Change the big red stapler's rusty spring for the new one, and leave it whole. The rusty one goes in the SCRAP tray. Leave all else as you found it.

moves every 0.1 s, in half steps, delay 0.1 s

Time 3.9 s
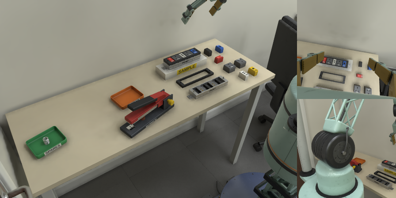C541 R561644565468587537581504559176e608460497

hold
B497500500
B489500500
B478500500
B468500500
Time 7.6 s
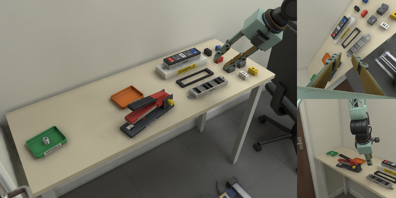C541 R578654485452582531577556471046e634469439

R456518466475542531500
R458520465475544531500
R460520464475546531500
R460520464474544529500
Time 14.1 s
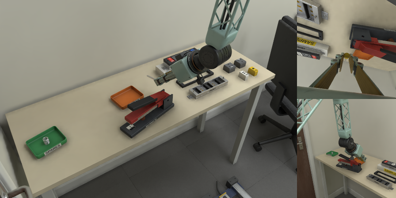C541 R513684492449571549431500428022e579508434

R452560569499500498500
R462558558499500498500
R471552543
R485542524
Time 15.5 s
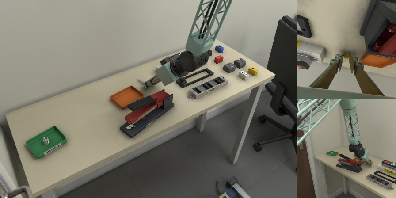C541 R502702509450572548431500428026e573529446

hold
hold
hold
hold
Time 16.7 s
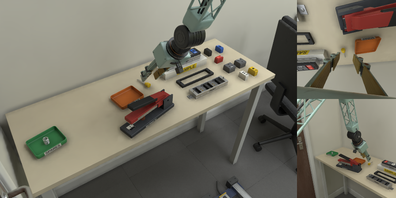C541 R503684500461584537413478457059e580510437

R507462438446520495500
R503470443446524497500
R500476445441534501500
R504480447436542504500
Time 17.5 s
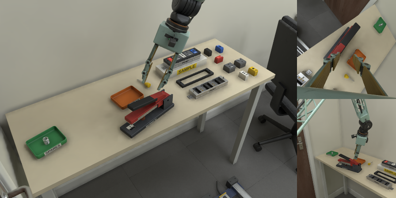C541 R505673475464590478410472533059e591503444

R503490457434538505500
R501494461438532504500
R504494469450524504500
R504498481466516503500
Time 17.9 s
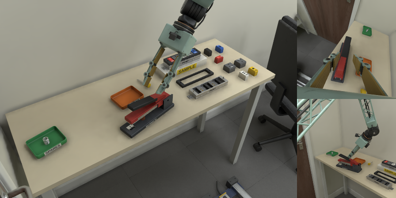C541 R506670465453574453424493565059e594510455

R501500490481506503500
hold
hold
hold
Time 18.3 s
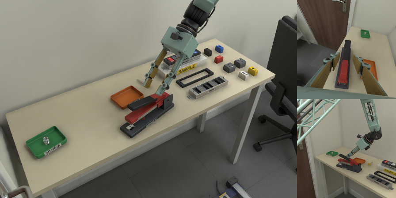C541 R506670464449568447428500569059e595515460

hold
R500500500
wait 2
R493516493500502500500
R487534484
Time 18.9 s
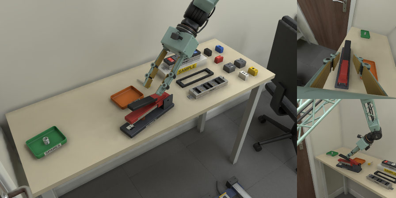C541 R506670463449568447428500569059e595515460

R484542482
R485540484
R488532486
R491524489502502499500
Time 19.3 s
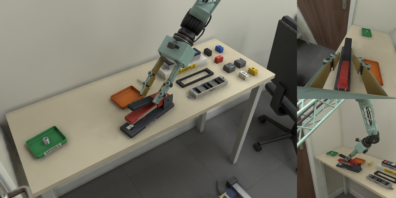C541 R503679460449568447428500569059e590521460

R497512495
R499504498
hold
hold
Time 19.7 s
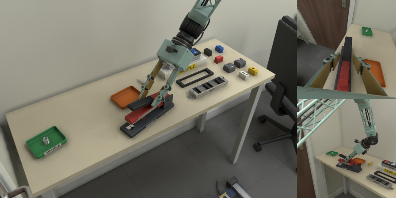C541 R502682459449568448428500570059e589523460

hold
R500500500500500500460
R500500500500500500460
R500500500500500500460
R500500500500500500460
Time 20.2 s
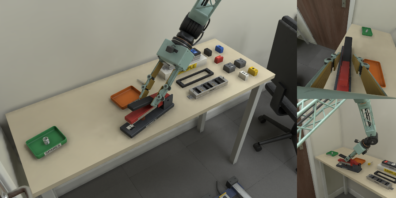C541 R502681459449568448428500570054e589523460

R500500500500500500460
hold
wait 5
R500480500
R500460500
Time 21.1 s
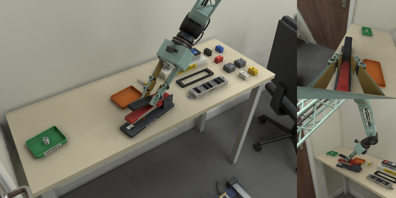C541 R502681459449568448428500570035e589523460

R500450500
R495450503
R482458512
R463468524500502500500
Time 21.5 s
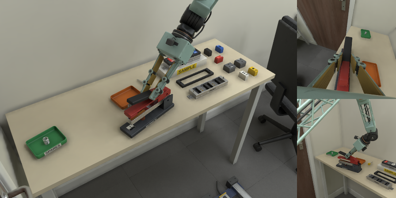C541 R502672459449569448429500570035e591516457

R436490537500506500500
R416506548500508500500
R406518554503510501500
R406526554504510502500
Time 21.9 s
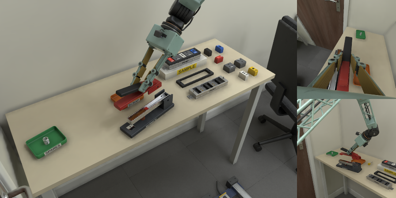C541 R489669466450570449430502571035e587521457

R408530553505512504500
R406532554505512504500
R408534553504512502500
R410538552504512502500
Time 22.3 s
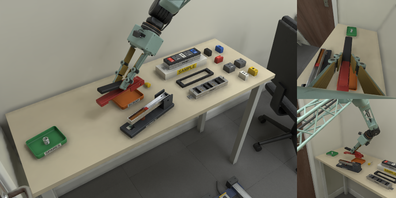C541 R469676478449572452433502575035e579538459

R410542552503514505500
R413544550504514507500
R427544543503510505500
R444542532503508505500
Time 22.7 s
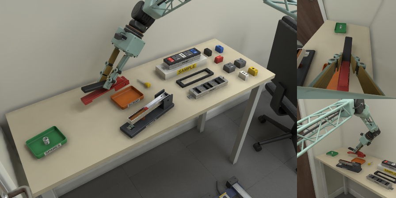C541 R450685490448574457438503578035e571561461

R464538519
R483530507502506506500
R494516502
R501504502
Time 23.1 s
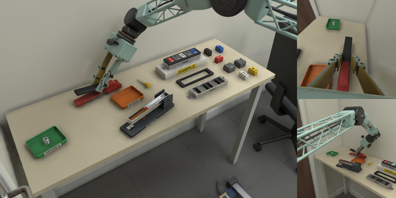C541 R441693494446573459441501580035e568576462

hold
hold
R499504498502500499516
hold
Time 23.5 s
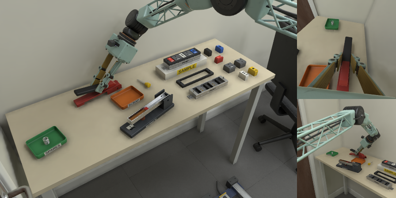C541 R441694494445573460441500581035e568575462

hold
R500500500
hold
hold
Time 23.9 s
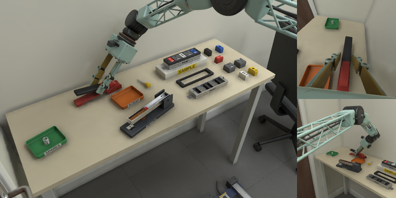C541 R441694494445573461442500581052e568575461

hold
R500478500
R502456499
R513448494500498500500
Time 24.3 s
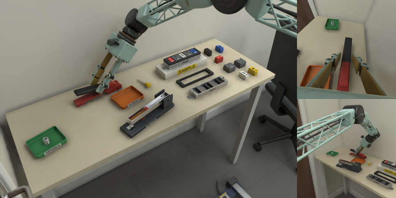C541 R441691494445573461442500581052e568574461

R527460487
R552470473497496499500
R575478461496492501500
R587486458497492502500
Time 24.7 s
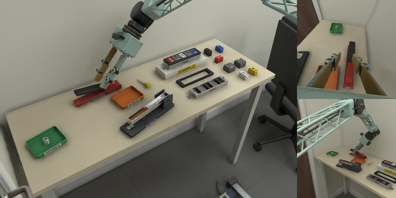C541 R448683491444573460441499581052e571559460

R590494455497490499500
R592496454496490498500
R589498454496488498500
R589498454496488498500
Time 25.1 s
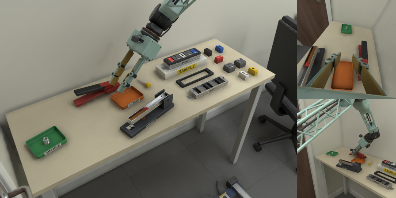C541 R469681480444571457437498578052e578540460

R587496455496488498500
R589498454494488499500
R589498454494488499500
R582498458494488499500
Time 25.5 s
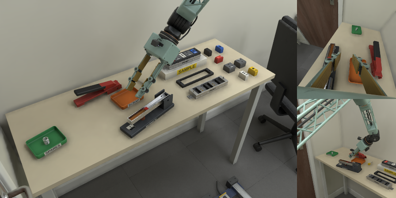C541 R487681471445569453434498575052e585529461

R574498463495490496500
R555500471495492496500
R536500479496492498500
R518502491
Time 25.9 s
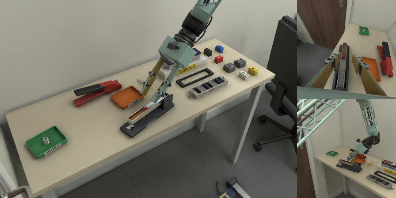C541 R503680463447568450430499572052e591522461

hold
hold
R500502500
hold
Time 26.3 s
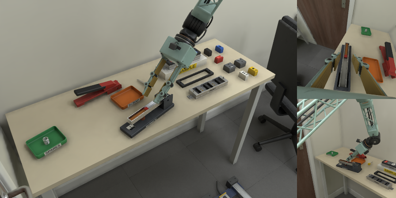C541 R505680462448568448429500570052e591522462

hold
R500500500
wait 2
R493516493
R487532484
R482540480
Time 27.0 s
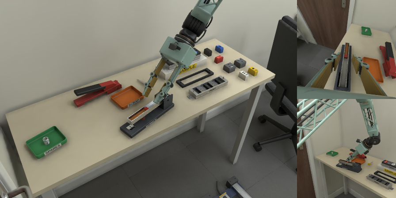C541 R504681461449568448429500570052e590523462

R484536482
R486530485
R489522490
R495508496
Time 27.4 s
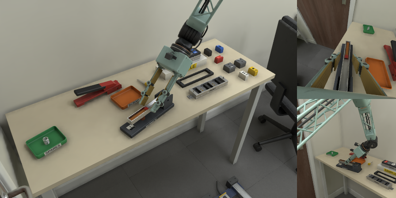C541 R501690457449568447428500570052e586529461

R499502498
hold
hold
hold
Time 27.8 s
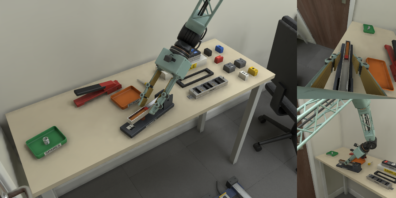C541 R500691457449568448429500570052e585530461

R500500500500500500460
R500500500500500500460
R500500500500500500460
R500500500500500500463
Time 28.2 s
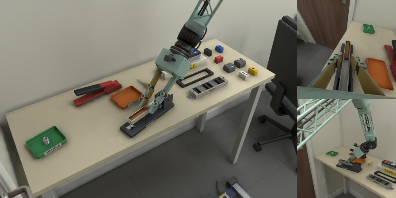C541 R500691457449568448429500570030e585530461

hold
hold
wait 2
R500482500
R500464500
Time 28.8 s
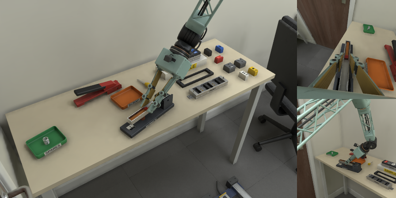C541 R500691457449568448429500570028e585530461

R500452500
R494454499
R479464490
R459474481
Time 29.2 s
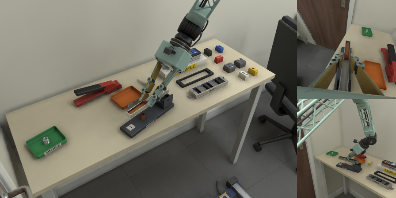C541 R500682457449568448429500570028e587523458

R431496471498498501500
R415512465
R405526461498502504500
R407528463
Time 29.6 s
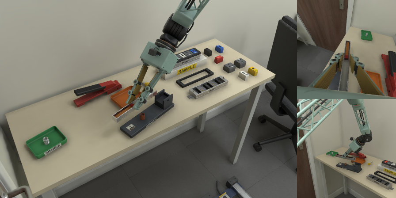C541 R484681450451568446427502568028e580526453

R409534464499504506500
R411538463
R412542464500504507500
R418546465
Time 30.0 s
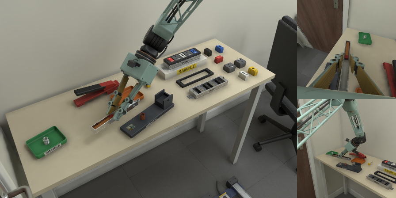C541 R464689442450567445427502568028e568538446

R435544473
R455540482
R477534491
R491530497499502503500
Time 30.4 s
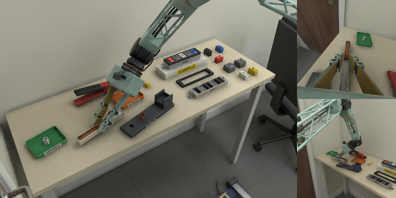C541 R451698436449566446428501569028e560551442

R498516501
hold
R501502502
hold
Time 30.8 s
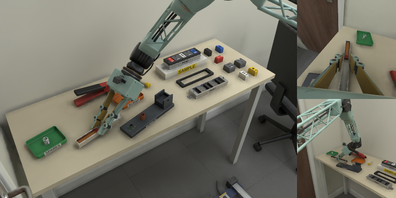C541 R450701436447565446428500570028e558555442

hold
R500502500500500500516
hold
hold
